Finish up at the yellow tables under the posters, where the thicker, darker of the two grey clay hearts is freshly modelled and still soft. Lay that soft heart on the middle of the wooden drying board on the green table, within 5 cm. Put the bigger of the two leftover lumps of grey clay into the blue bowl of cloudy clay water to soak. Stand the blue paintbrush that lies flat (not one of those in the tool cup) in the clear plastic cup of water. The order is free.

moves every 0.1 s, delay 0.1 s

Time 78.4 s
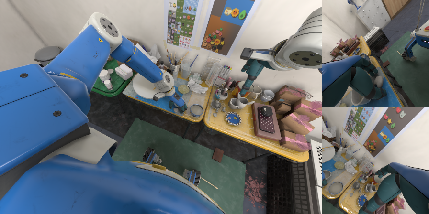C558 R572575322500600500542500591096t515488623i521606624m504606625e628545252 L525662345500600501408500539051t515486625i521420626m504420625e455551344

hold
Lt500486500i500512500m500512500
hold
Li500512500m500512500
Lt500497499i500502499m500501499
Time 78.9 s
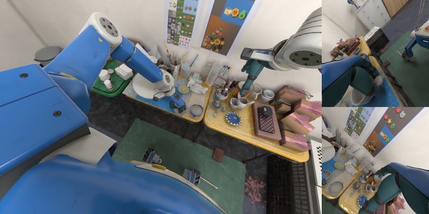C558 R572575322500600500542500591096t515488623i521606624m504606625e628545252 L525662345500600501408500539030t515475625i521430626m504431626e455551344

Lt500497499i500504499m500503499
Lt500498499m500501499
Lm500502500
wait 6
L500496500
L500489499
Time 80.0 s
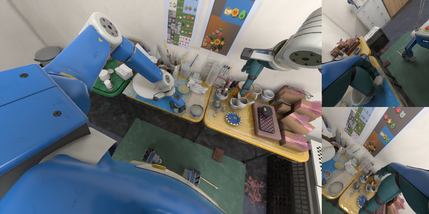C558 R572575322500600500542500591096t515488623i521606624m504606625e628545252 L525662345500600501408500539027t515475624i521433625m504433625e455551344

L500479499
L499472499499499500500
L499466499499493500500
L498463499500487500500
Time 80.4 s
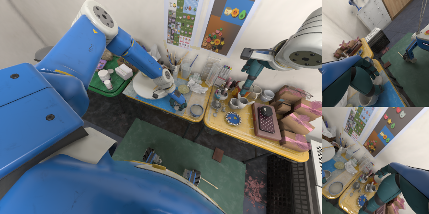C558 R572575322500600500542500591096t515488623i521606624m504606625e628545252 L525653344500600500408500538027t515475624i521433625m504433625e454544345

L495462501500482500500
L490463505500480501500
L482467511499479501500
L476472515499478500500
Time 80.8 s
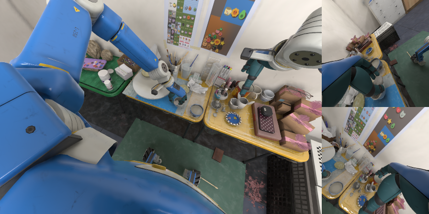C558 R572575322500600500542500591096t515488623i521606624m504606625e628545252 L523640345500600501402500519027t515475624i521433625m504433625e449529343

L470480520499478500500
L468487522500479500500
L466492524500479500500
L466494524500479500500
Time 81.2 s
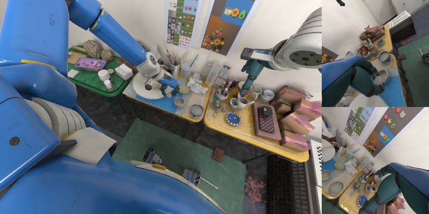C558 R572575322500600500542500591096t515488623i521606624m504606625e629545252 L511631352500600500401500487027t515475624i521433625m504433625e439520339

L465495525500478501500
L466494525500479501500
L466495524500479500500
L466495524500479500500
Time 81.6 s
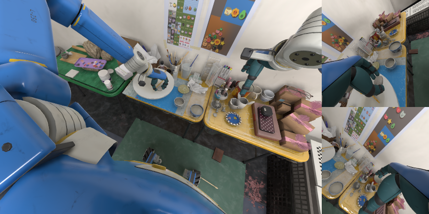C558 R572575322500600500542500591096t515488623i521606624m504606625e629545252 L498628362500600500408500460027t515475624i521433625m504433625e430516335

L466495524500479500500
L467494525500479501500e480496488
L470495522500481501500e478499488
L473496519500483501500e480501489
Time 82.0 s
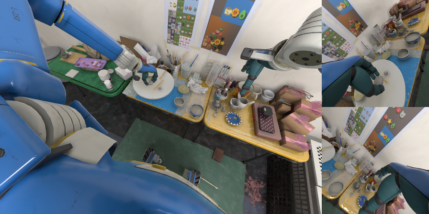C558 R572575322500600500542500591096t515488623i521606624m504606625e629545252 L485625371500600500423500436027t515475624i521433625m504433625e422514331

L478497516500486500500
L483498513500489500500
L491499508500494500500
hold
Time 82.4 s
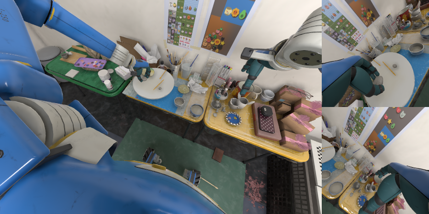C558 R573574322500600500542500591096t515488623i521606624m504606625e629545252 L477624376500600500435500424027t515475624i521433625m504433625e417514328

hold
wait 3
L502501500
hold
hold
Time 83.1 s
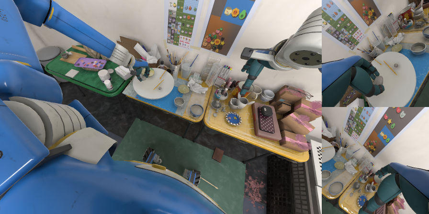C558 R573574322500600500542500591096t515488623i521606624m504606625e629545252 L476624376500600500436500423027t515475624i521433625m504433625e416514327

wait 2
B500503500
B501508500
B502514500
B502520500
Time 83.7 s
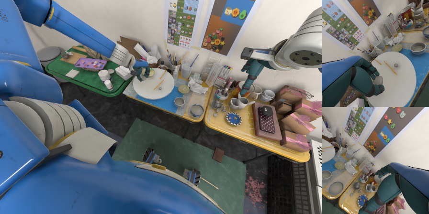C558 R572575322500600500542500591096t515488623i521606624m504606625e628545252 L476624376500600500436500423027t515475624i521433625m504433625e415514328

B502526500
B503531500
B504536500
B504542500
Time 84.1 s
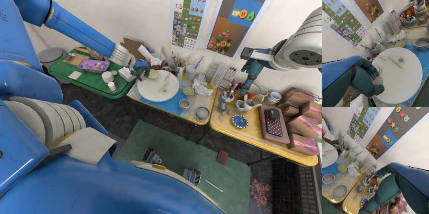C558 R572575322500600500542500591096t515488623i521606624m504606625e626545253 L476624376500600500436500423027t515475624i521433625m504433625e414514329

B505547500
B505551500
B505555501
B506559501
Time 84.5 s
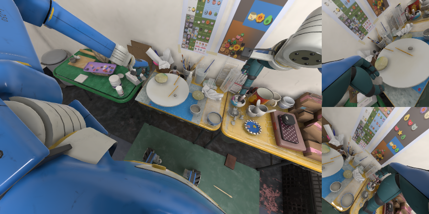C558 R572574322500600500542500591096t515488623i521606624m504606625e628545252 L476624376500600500436500423027t515475624i521433625m504433625e416514328

L499502501 B506562500
B507567500
B507569500
B507572500
